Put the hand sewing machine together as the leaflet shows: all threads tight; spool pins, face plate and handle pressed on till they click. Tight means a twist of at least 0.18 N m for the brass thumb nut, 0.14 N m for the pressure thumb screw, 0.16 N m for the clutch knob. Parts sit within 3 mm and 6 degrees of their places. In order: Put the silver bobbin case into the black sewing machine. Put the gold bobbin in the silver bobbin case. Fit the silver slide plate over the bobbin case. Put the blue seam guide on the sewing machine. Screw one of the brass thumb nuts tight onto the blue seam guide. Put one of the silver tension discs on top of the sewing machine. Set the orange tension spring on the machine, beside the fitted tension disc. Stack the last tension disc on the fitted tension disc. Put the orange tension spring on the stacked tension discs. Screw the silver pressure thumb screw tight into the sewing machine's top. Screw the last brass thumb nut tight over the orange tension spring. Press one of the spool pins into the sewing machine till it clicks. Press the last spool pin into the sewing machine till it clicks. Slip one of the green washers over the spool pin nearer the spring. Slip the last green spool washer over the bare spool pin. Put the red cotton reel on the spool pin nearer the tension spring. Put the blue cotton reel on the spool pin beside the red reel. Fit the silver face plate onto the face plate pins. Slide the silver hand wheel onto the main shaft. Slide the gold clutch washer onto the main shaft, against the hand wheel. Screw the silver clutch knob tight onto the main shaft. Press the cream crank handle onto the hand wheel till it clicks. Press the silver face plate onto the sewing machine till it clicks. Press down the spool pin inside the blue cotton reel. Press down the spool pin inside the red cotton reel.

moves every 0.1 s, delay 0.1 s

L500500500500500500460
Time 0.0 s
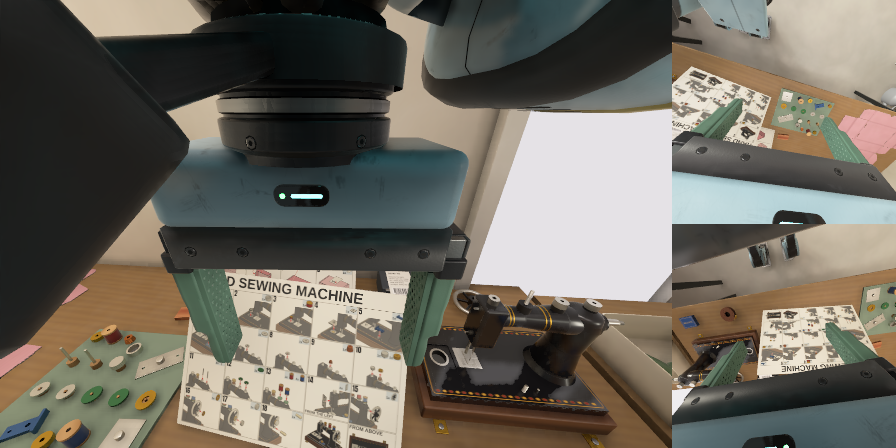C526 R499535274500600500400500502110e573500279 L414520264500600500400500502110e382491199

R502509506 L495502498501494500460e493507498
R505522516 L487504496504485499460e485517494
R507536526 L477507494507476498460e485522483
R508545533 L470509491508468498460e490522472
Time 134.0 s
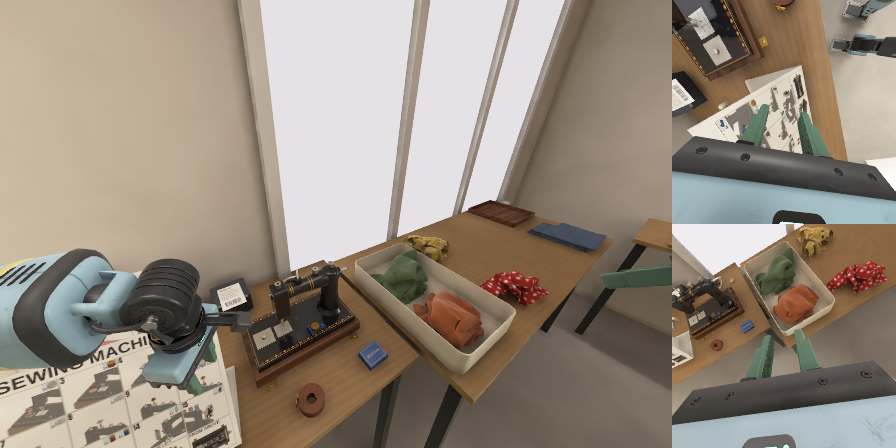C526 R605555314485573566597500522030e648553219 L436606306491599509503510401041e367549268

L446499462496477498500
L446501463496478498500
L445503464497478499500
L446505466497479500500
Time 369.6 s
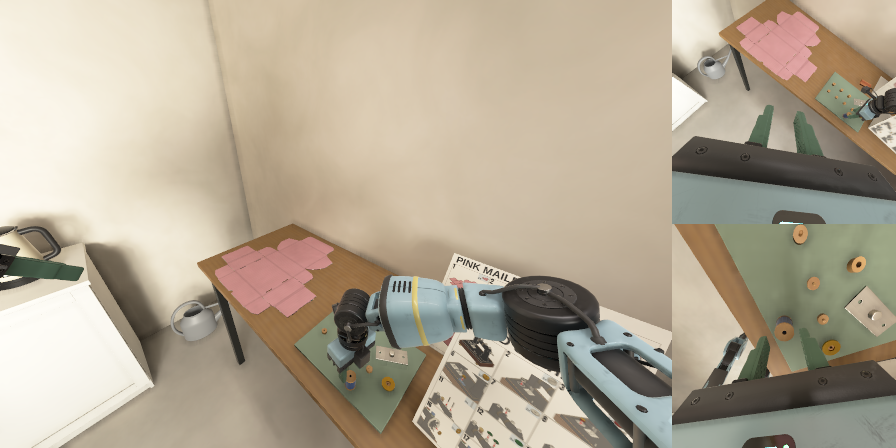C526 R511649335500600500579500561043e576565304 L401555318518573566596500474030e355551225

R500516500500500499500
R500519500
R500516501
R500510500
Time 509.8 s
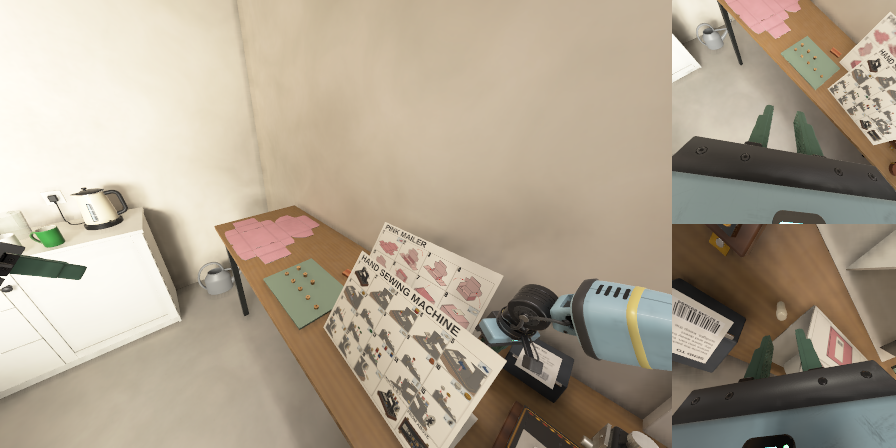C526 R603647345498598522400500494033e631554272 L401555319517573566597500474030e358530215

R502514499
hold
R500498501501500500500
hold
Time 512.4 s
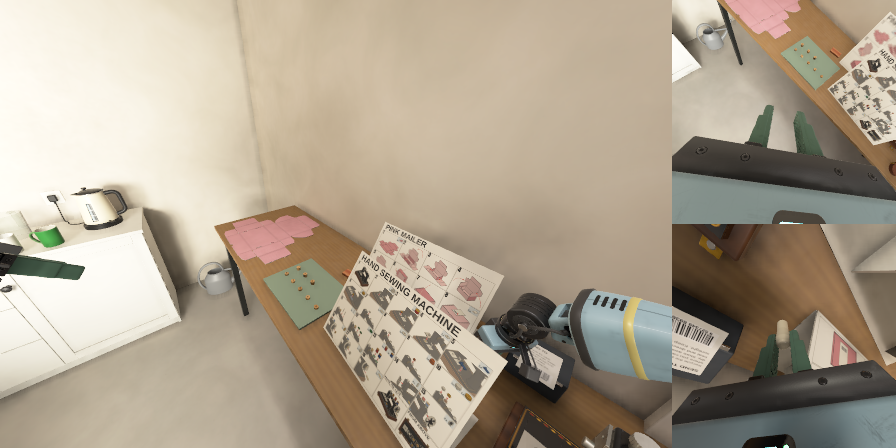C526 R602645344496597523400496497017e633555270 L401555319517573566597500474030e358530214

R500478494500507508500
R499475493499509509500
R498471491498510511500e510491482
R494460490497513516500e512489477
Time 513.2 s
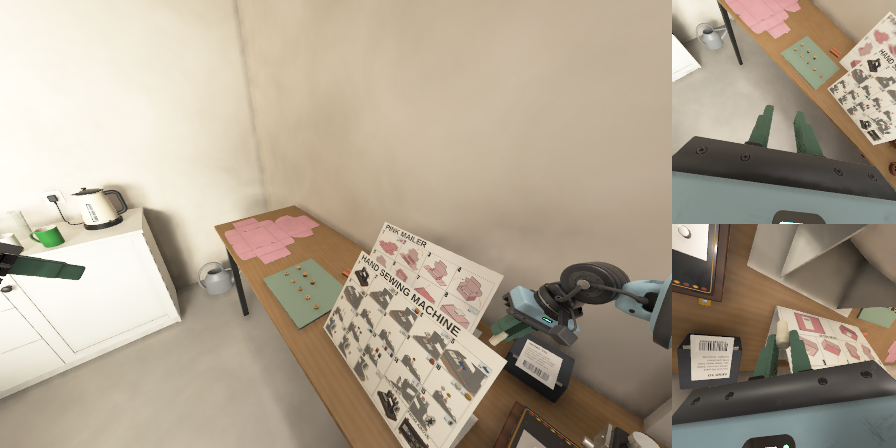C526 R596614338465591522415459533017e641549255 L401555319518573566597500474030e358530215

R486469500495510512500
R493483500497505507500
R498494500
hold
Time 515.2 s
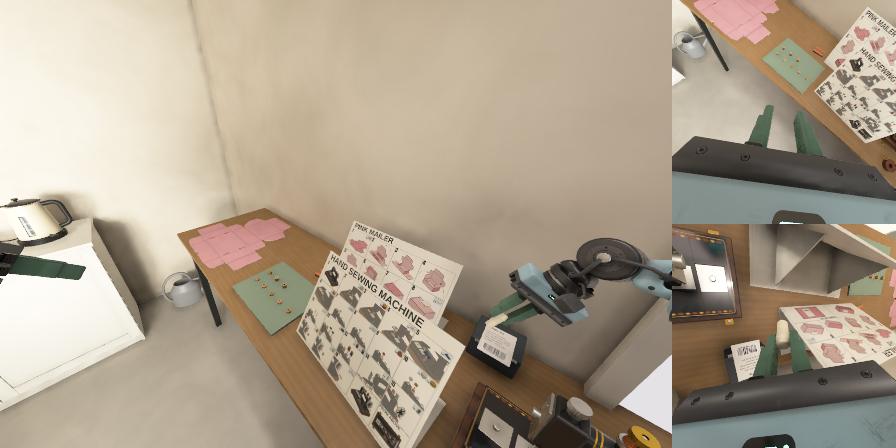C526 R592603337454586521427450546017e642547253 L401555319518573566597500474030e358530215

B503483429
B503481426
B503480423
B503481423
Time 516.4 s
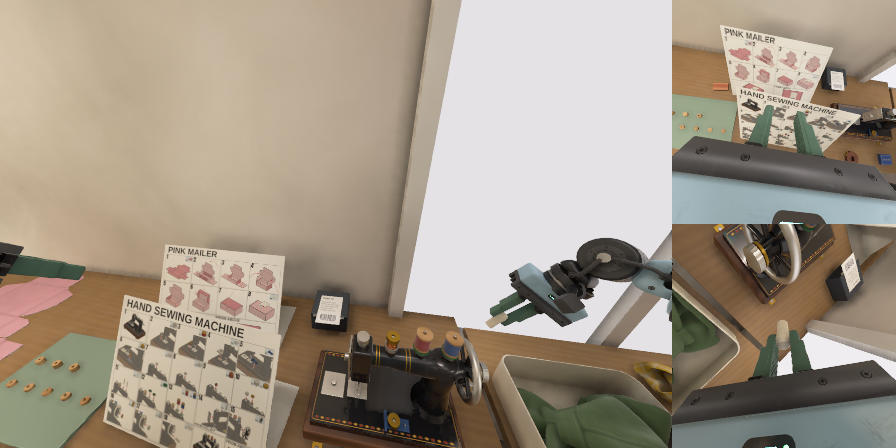C526 R591603337454586521427450546017e642547251 L401555319517573566597500474030e359530216

B501496486
hold
hold
hold
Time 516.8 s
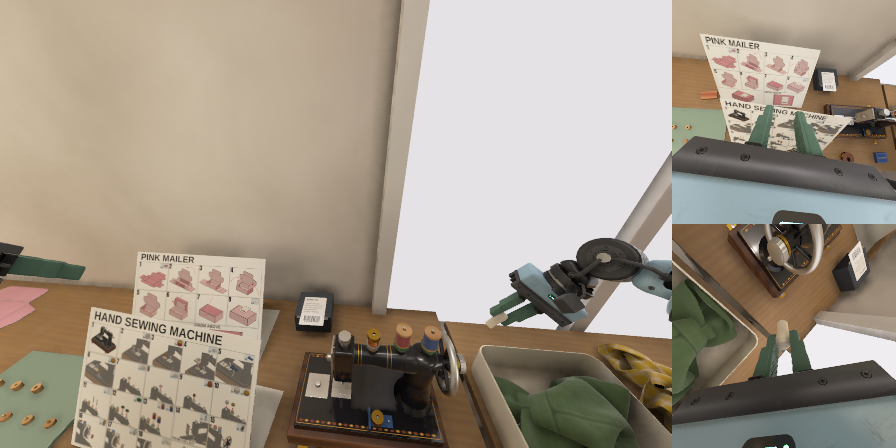C526 R591603337454586521427450546017e641547253 L401555319517573566597500474030e358530214

hold
hold
R497508495497505506500
R494517489493510512500
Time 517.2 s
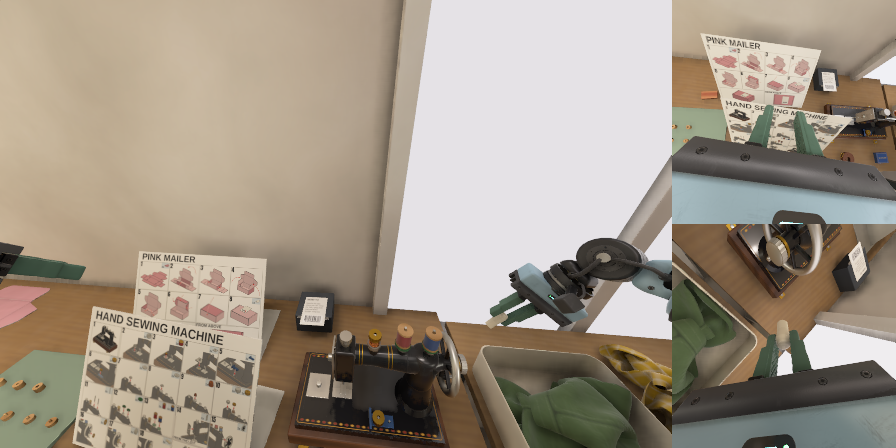C526 R592603337454586521427450546017e642547253 L401555319517573566597500474030e358530215

R492525483489514517500
R491530479487516521500
R491533477485516523500
R491531477483515523500
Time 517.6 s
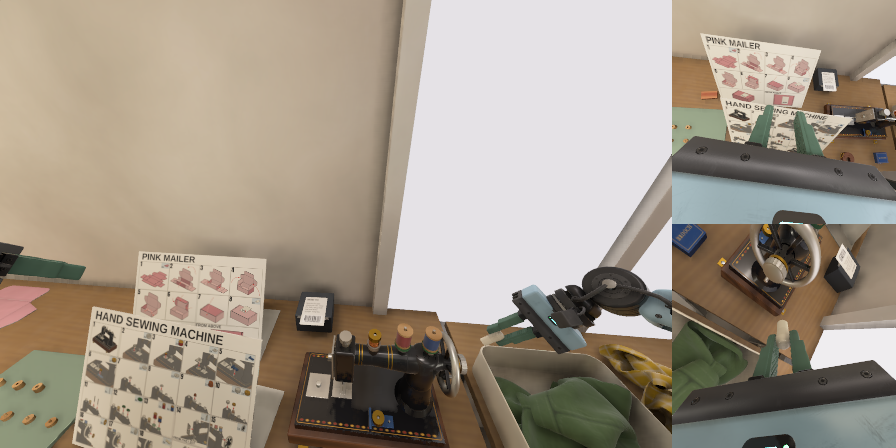C526 R588613331438576519451444567017e644553248 L401555319517573566597500474030e358530215

R490526481481514522500
R488520486480513522500
R486516490479511522500
R487513493478509521500
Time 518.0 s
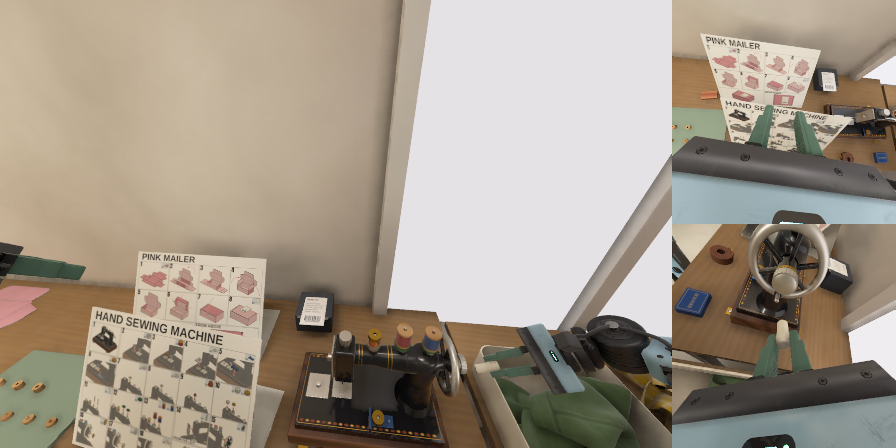C526 R582625322417553516490459590017e643561248 L401555319517573566597500474030e358530215

R486510495478507521500e492513518
R486508496478506519500
R489505497483504514500
R492503498489502510500
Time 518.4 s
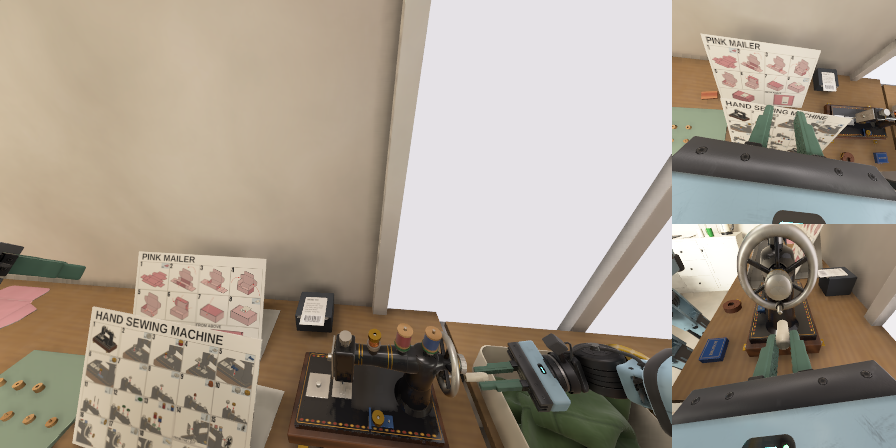C526 R577630320405531511508490599017e640566254 L401555319517573566597500474030e358530215

R495500500494501506500
R498500500496501503500
R499500500
hold
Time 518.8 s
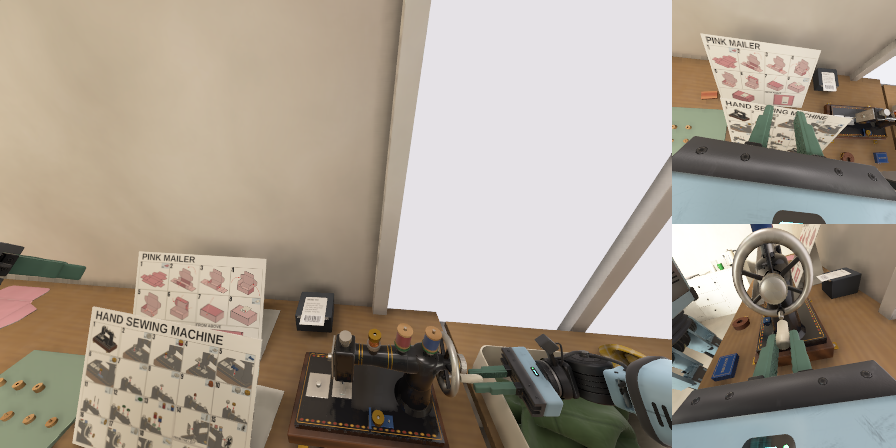C526 R575630319403524510510500599017e639568255 L401555319517573566597500474030e358530215

hold
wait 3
R500499500
hold
hold
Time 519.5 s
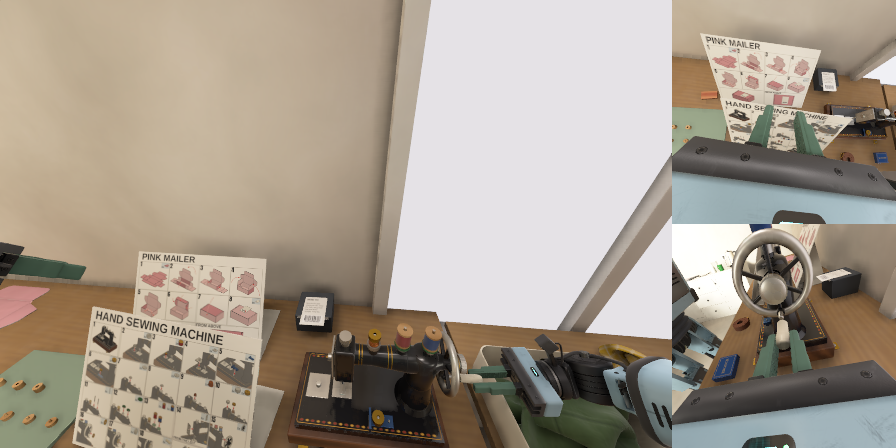C526 R575630319403524510510500599017e639568255 L401555319517573566597500474030e358530215

hold
R495499501500499500500
R491498501500498501500
R492499501
R496500500
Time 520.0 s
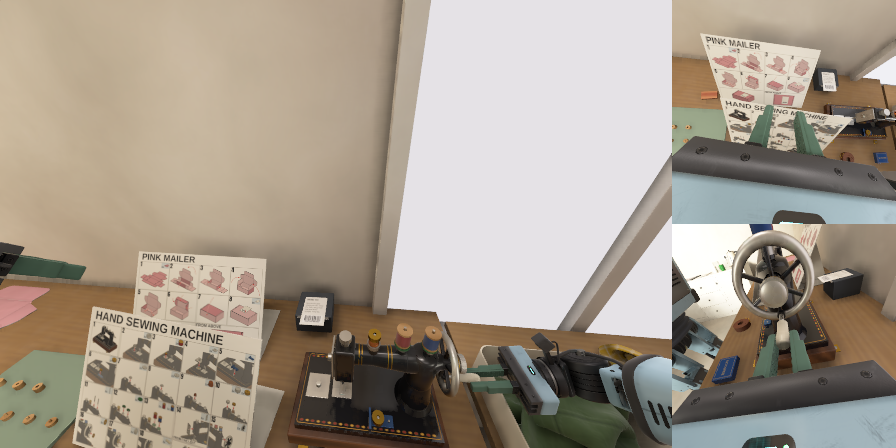C526 R572629320403523508509500600017e639568257 L401555319517573566597500474030e358530215

hold
R500500500
hold
hold
hold
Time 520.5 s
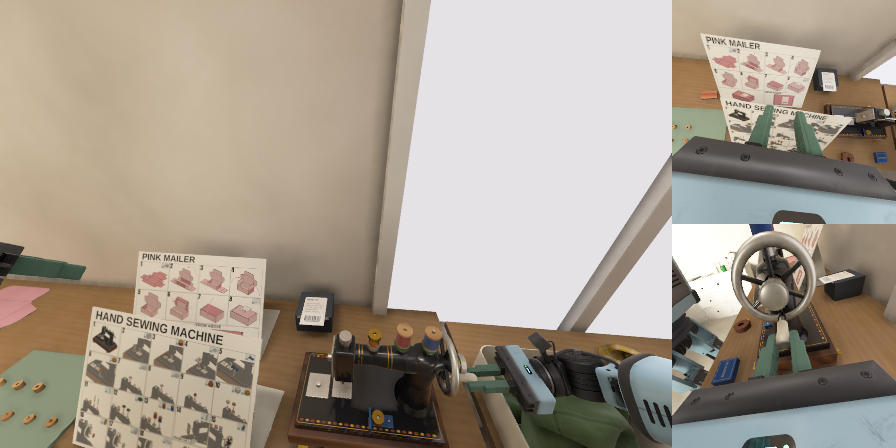C526 R572629320403523508509500600017e639568257 L401555319517573566597500474030e358530215

R499501500
R496501500
R494500501
R495499501
hold
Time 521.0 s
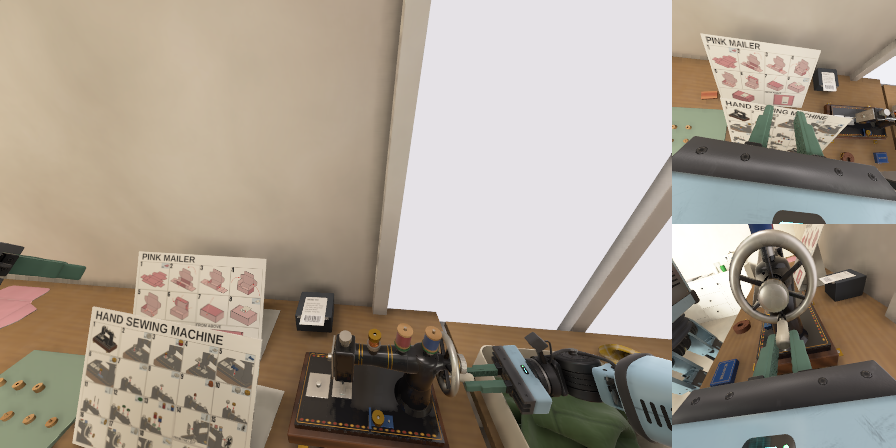C526 R570629320403523508509500600017e638568257 L401555319517573566597500474030e358530215

hold
R500500500
R499500500
R496500500
R491501501
R489501501
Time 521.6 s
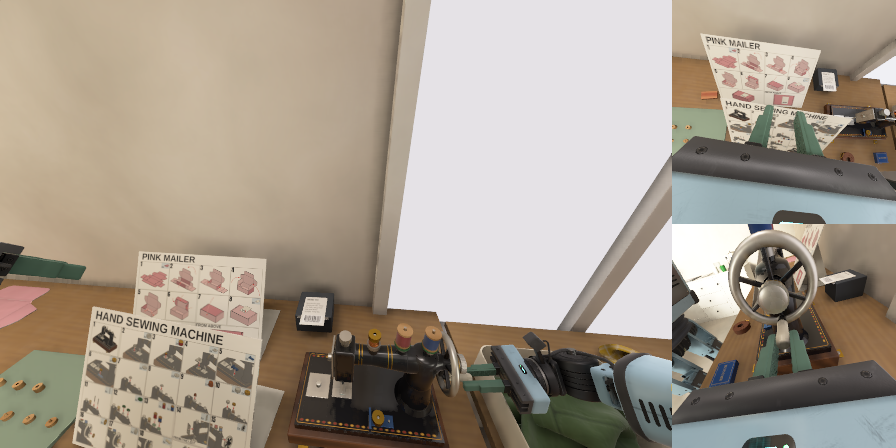C526 R569629320403523508509500600017e638569257 L401555319517573566597500474030e358530215

R489501501
R487501500
R484500501500500500500
R484500501
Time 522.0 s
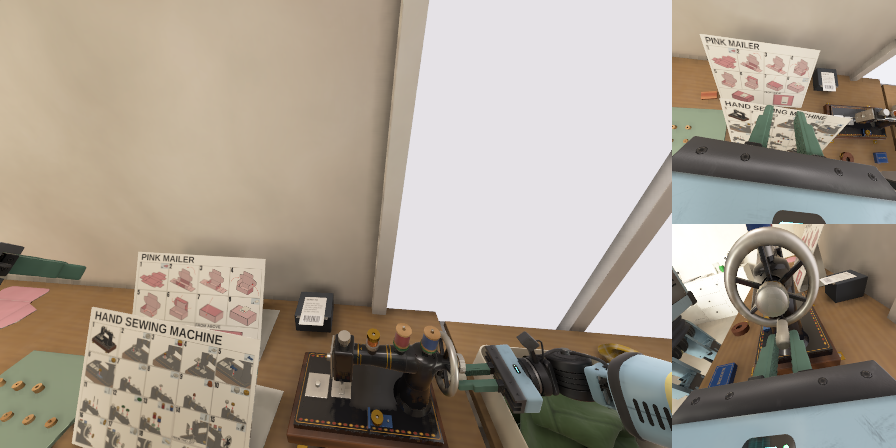C526 R566630321403523509510500600017e637569258 L401555319517573566597501474030e357530215

hold
hold
R489500500
R494499500
R499499500
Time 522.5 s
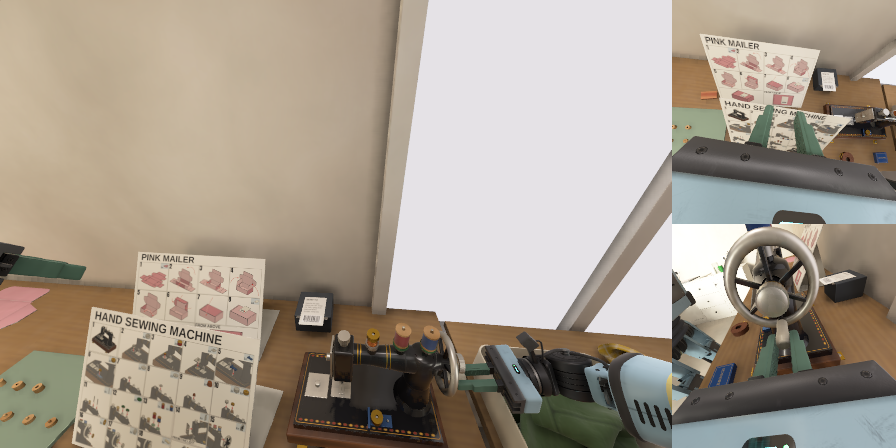C526 R566630321403523510510500600017e637569258 L401555319517573566597500474030e358530215

R502498500e500497502
R503498500
R502499500500500501500
R502499500
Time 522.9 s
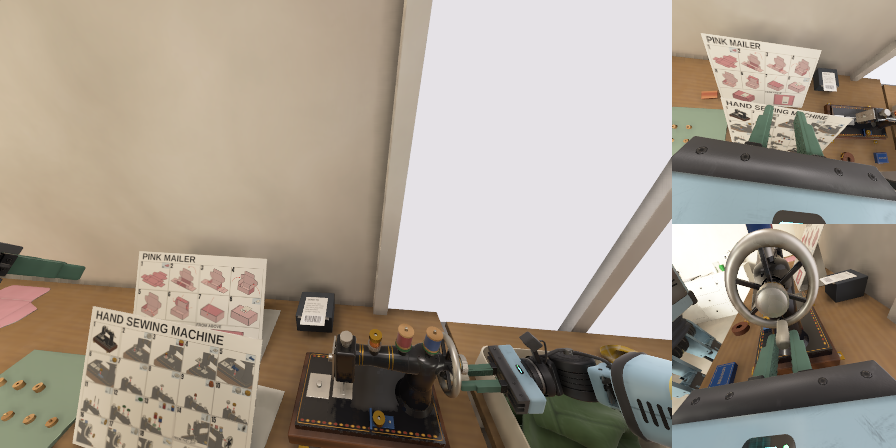C526 R568629320403523509509500600017e638568258 L401555319517573566597500474030e358530214

hold
hold
R502500500500500500510
hold
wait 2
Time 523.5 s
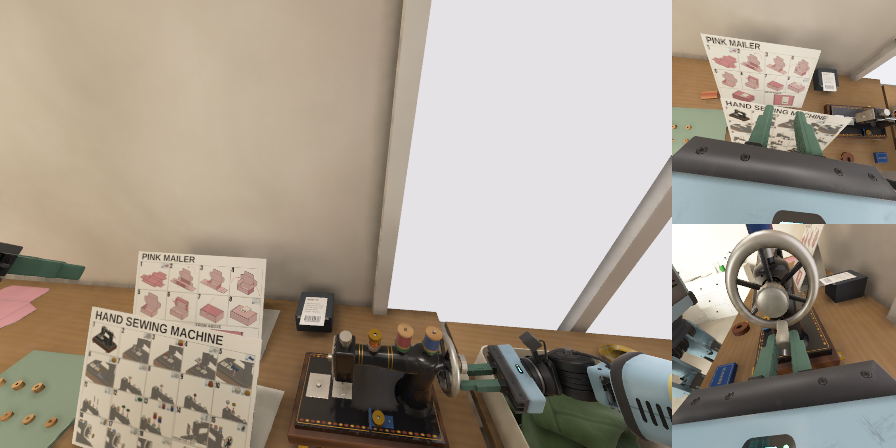C526 R568629320403523509509500600017e638568258 L401555319517573566597500474030e358530214

hold
hold
R506500499
R516499498
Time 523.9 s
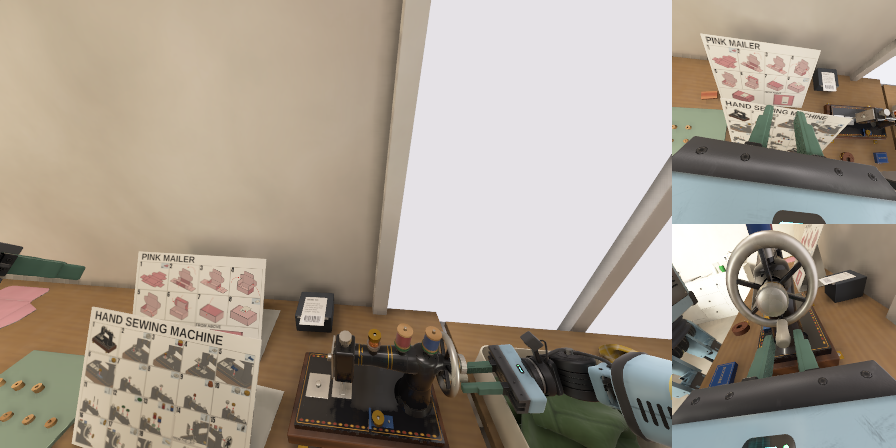C526 R569629320403523509509500600027e638568257 L401555319517573566597500474030e358530214

R527494498500500500540
R536486497500500500540
R540480496500500500529
R539479496
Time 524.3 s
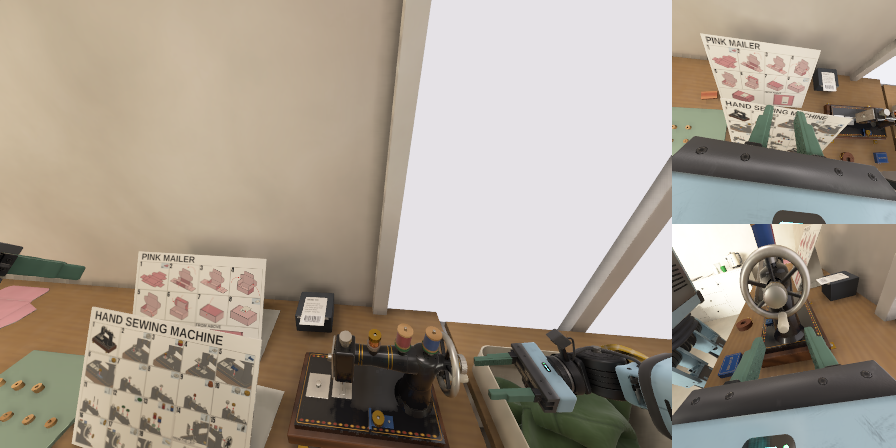C526 R584624319403523509509500600070e641565252 L401555319517573566597500474030e358530214

R534481497
R525485498
R515491499
hold
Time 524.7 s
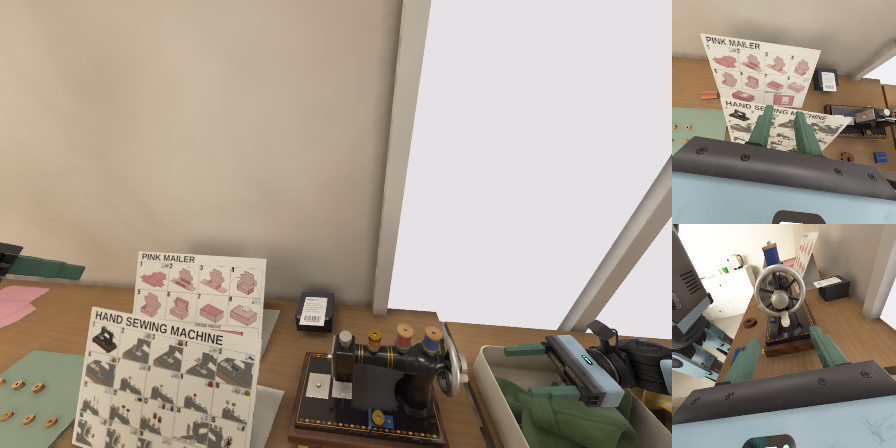C526 R595617318403523509509500600070e643563248 L401555319517573566597500474030e358530214

hold
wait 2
R500500499
Le497509504
R500500500 Le494518506
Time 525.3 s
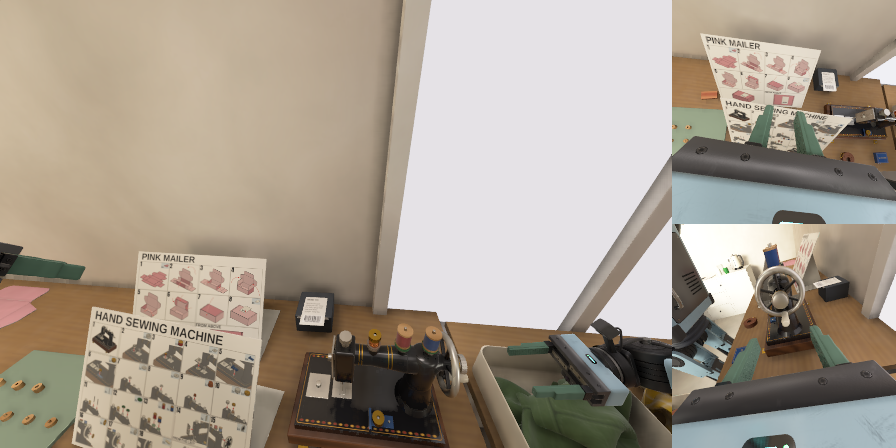C526 R595617317403523509509500600070e643563248 L401555319517573566597500474030e358532215

Le494520508
L499501500e496517508
Re500497502 Le497515507
Le497514507
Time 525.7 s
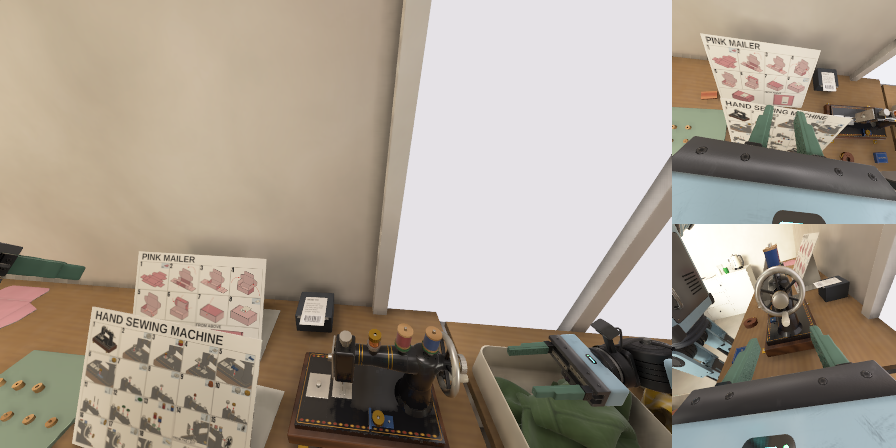C526 R595617317403523509509500600070e643562248 L401555319517573566597500474030e356539218

Le498511507
R500500500 Le498510506
Le499509507
L501500500e499508505
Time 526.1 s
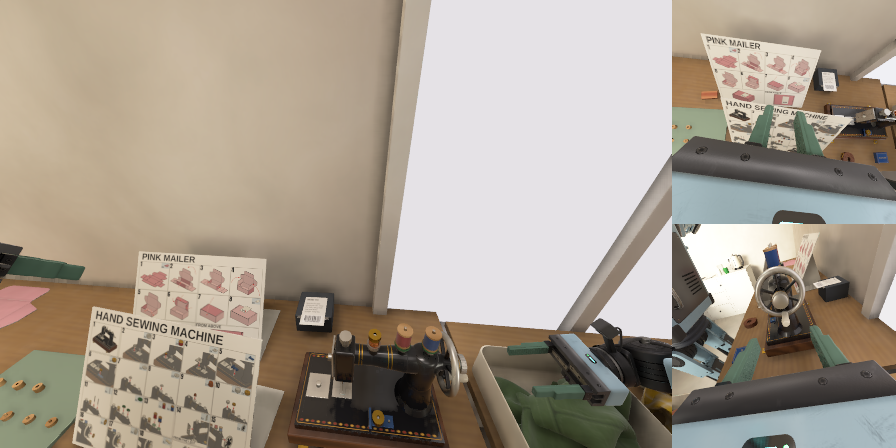C526 R595617318403523509509500600070e643562249 L401555319517573566597500474030e355544221

L510505500497504500500e499508513
L522510500494509500500
L535514500490514499500
L545520501487519499500
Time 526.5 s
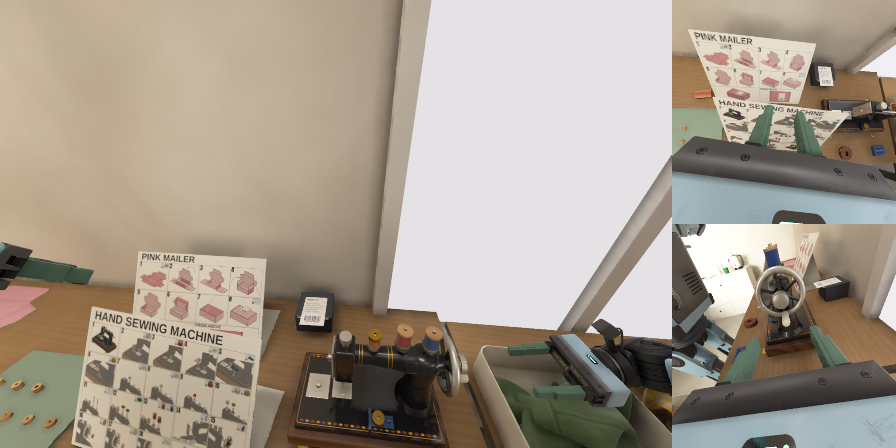C526 R595617318403523509509500600070e643562248 L408557318523577559594499465030e355548231

L550521502487521498500
L552521503488522497500
L554519505488522496500e518516557
L555517507488522496500
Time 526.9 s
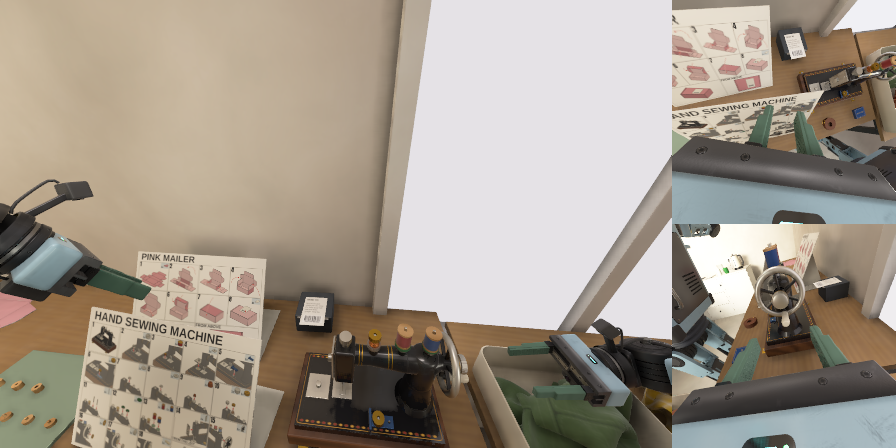C526 R595617317403523509509500600070e643562248 L430567319541585533578486438030e360556255

L556514509489522495500
L556514511490522493500
L555513511490522492500
L554514511490521491500
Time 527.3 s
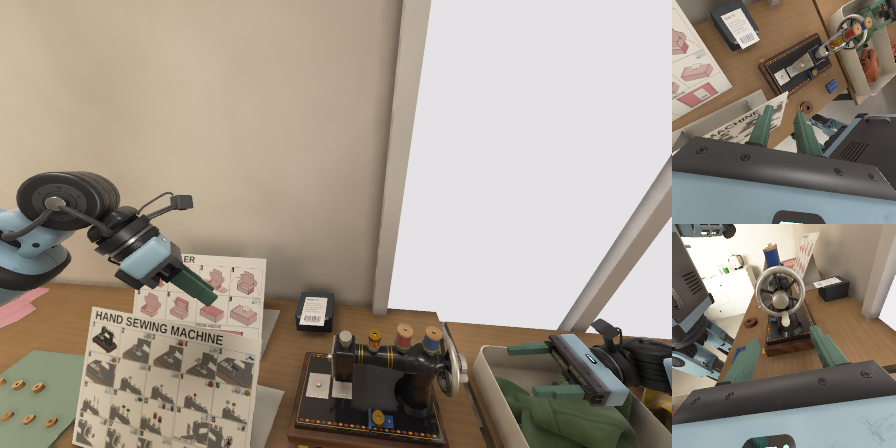C526 R595617318403523509509500600070e643562249 L455573323554584502551469420030e376564280

L552517509491521491500
L550519507492521490500
L547520505492520488500
L544521503492518488500
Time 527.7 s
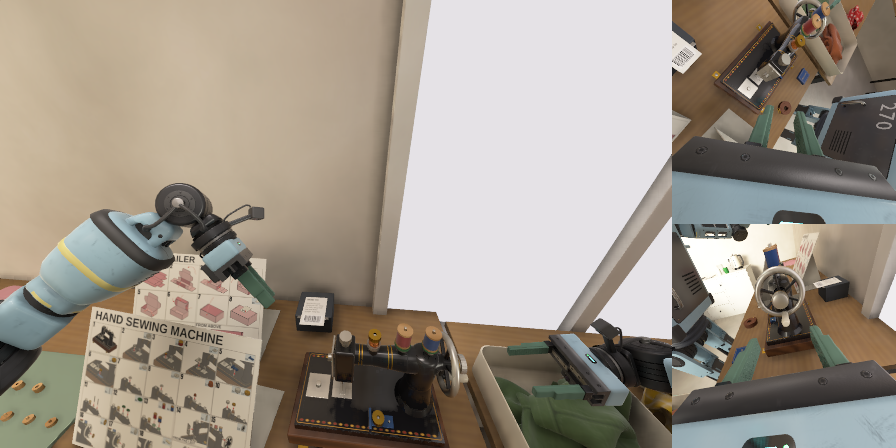C526 R595617318403523509509500600070e643562249 L478581327561574471517452414030e396573294

L535519501493514490500
L524515500495510492500
L512509500498506495500
L504503500
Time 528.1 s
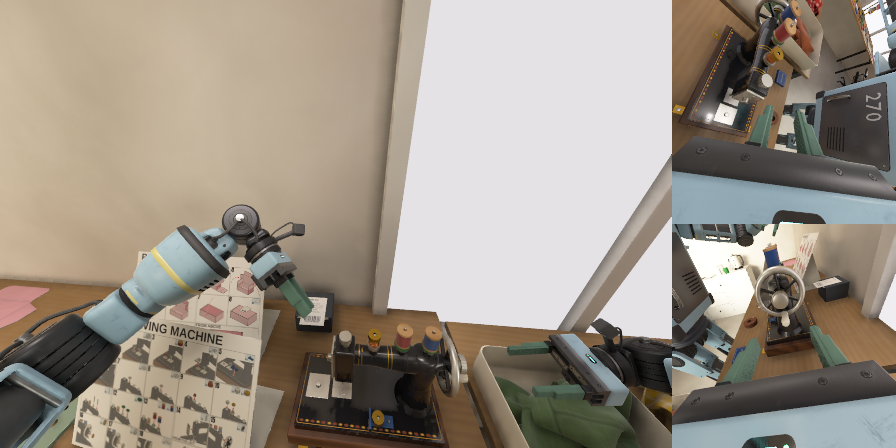C526 R595617318403523509509500600070e643562248 L491588327563561451493442419030e408579299

hold
hold
hold
Le495489501
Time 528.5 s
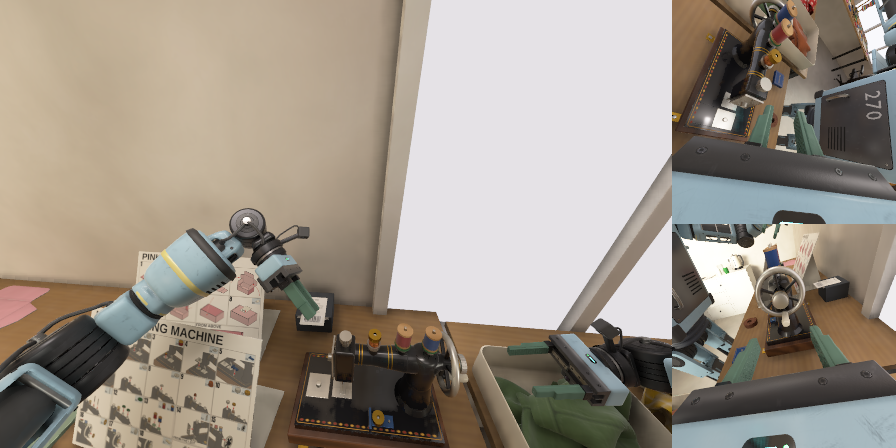C526 R595617318403523509509500600070e643562249 L492588327563561451492443418030e408579299

Le490479502
Le489475503
L499500501e491476502
Le493476502
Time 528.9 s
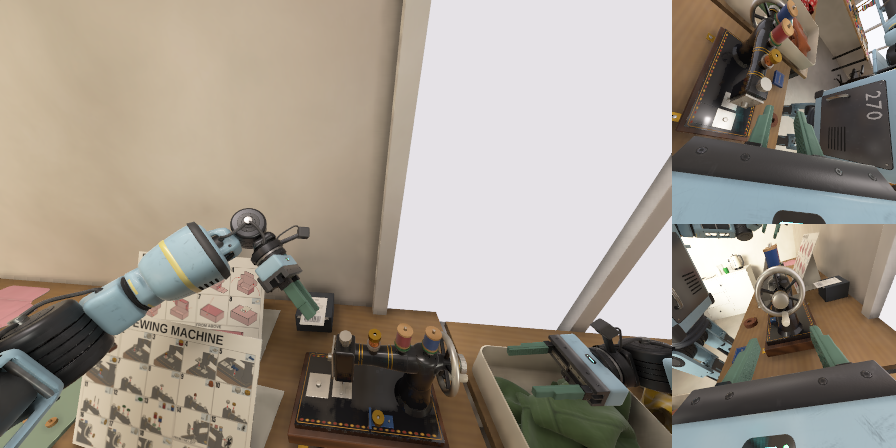C526 R595617318403523509509500600070e643562249 L492589327562561451492443419030e405571300

Le494475502
Le495476502
L500499500e497475501
Le499475501
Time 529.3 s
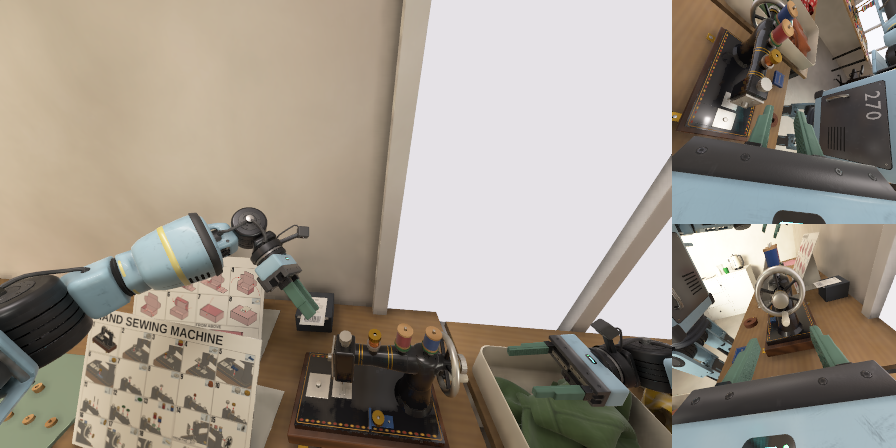C526 R595617318403523509509500600070e643562249 L492588327562561451492443419030e401558300

Le500476501
L501501500e501477501
Le503476500
Le504476500
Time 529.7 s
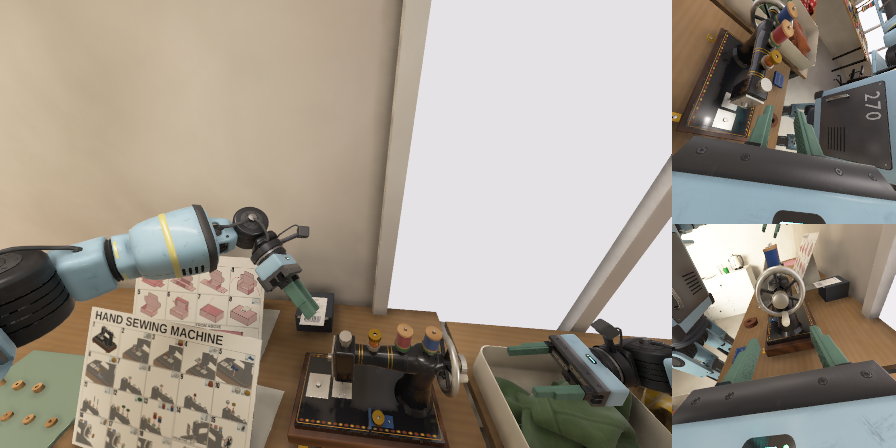C526 R595617318403523509509500600070e643562249 L492588327562561451492442419030e402547300

Le505476500
Le506477500
Le507476499
Le509477499
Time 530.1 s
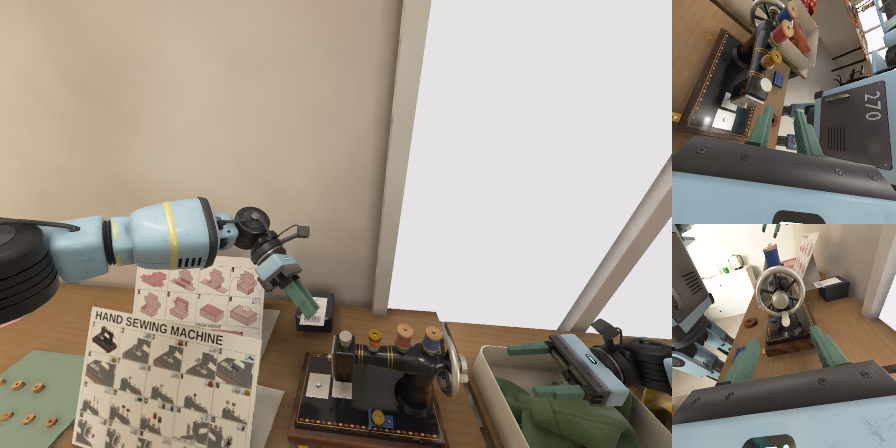C526 R595617318403523509509500600070e643562248 L492588327562561451492442419030e405537300

Le510480499
hold
hold
hold
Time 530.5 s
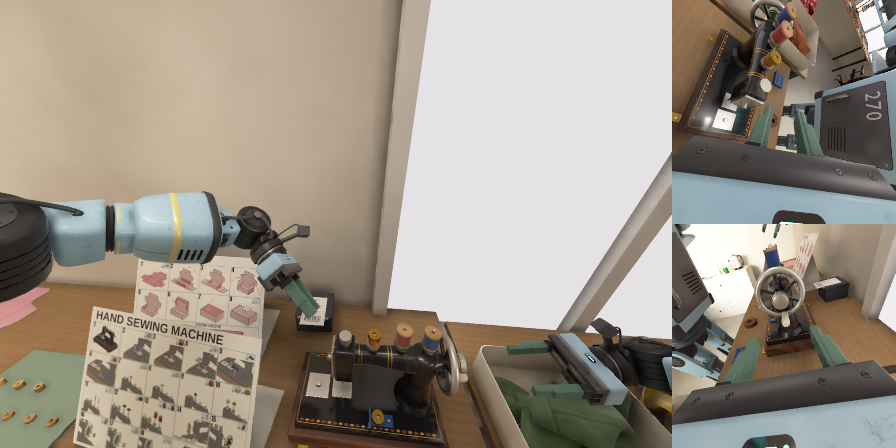C526 R595617318403523509509500600070e643562249 L491588327562561451492442419030e407532300

L500499500
hold
L500502500
L501513500
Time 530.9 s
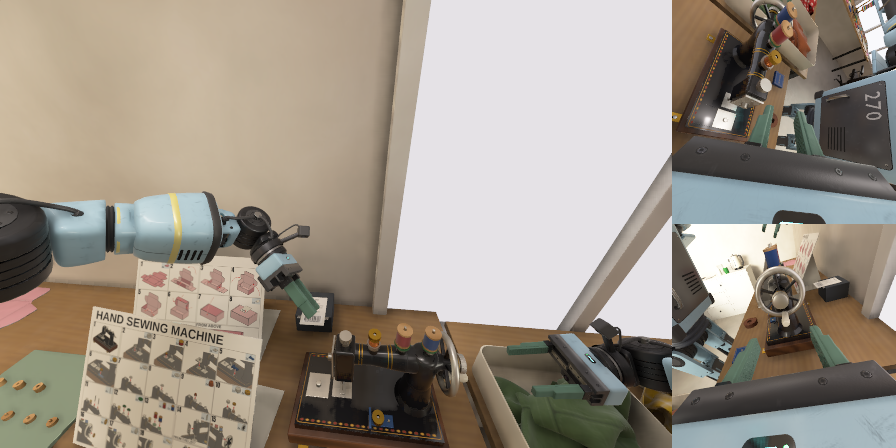C526 R595617318403523509509500600070e643562249 L492589327562561451492442419030e407532300

L501525500501501500500
L501534500e505515506
L502537500e507516507
L502538499
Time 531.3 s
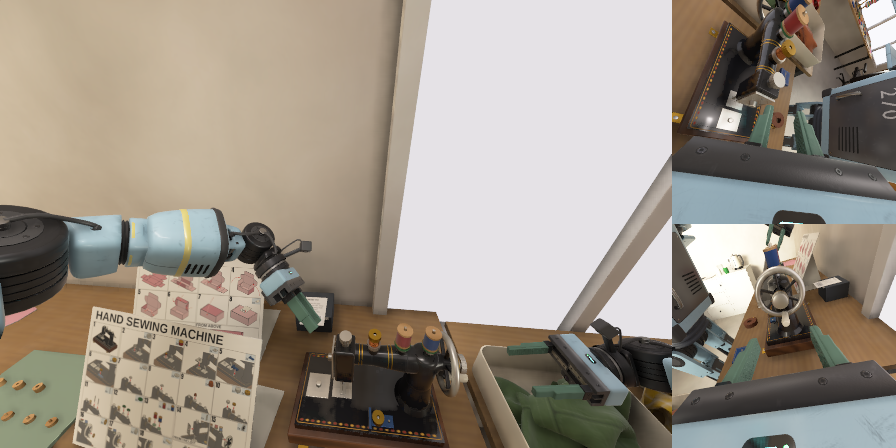C526 R595617318403523509509500600070e643562249 L492602327562561450491443418030e409538302

L502536500501501501500
L504532500
L506528500
L506524500
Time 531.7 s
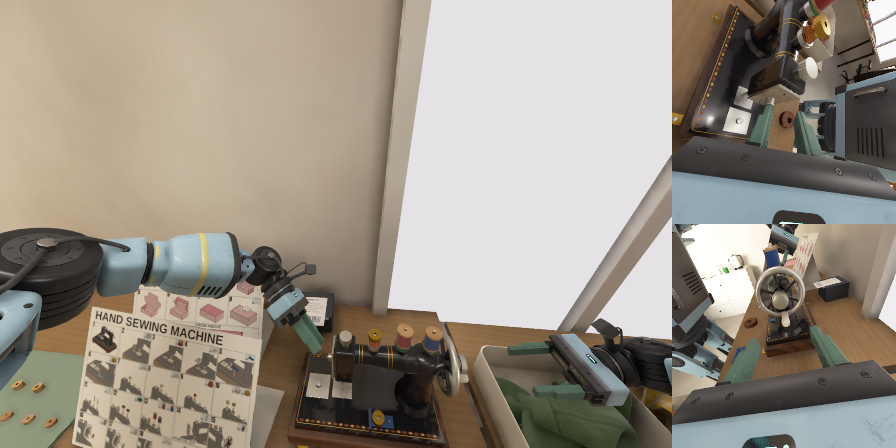C526 R595617318403523509509500600070e643562248 L494616327561562450490443418030e412547305

L505519499
L503510500
L501503500
hold
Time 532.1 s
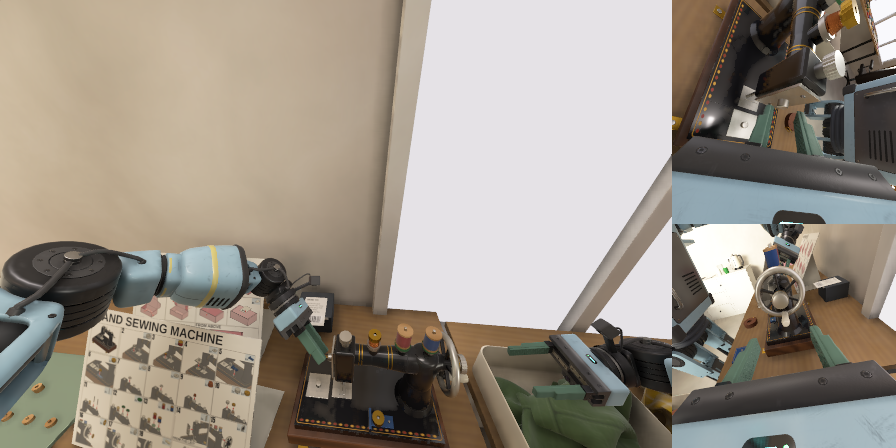C526 R595617318403523509509500600070e643562248 L495621327561562450490444418030e414551305

hold
L505504499499499500500
L510507498
L509505498499500500500
hold
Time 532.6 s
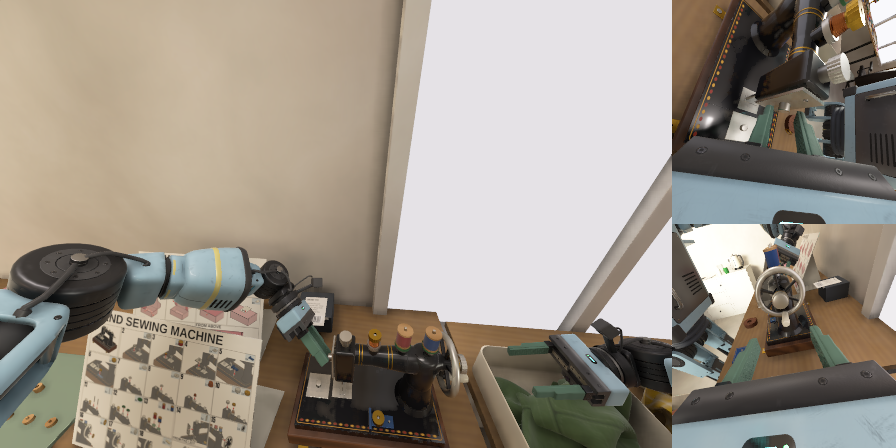C526 R595617318403523509509500600070e643562248 L498623326561561450491443419030e416552306

L501500500
L500500500500500500470
hold
hold
